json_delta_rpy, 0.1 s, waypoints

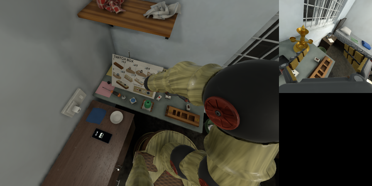R 409 -17 299, 27 -87 -41, -80 -44 41, 132. Base. Camera 36 210 882, 44 12 -89, 26 -97 0

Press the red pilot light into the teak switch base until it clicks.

{"arm": {"position": {"x": 0.0, "y": -0.4, "z": -26.7}}}
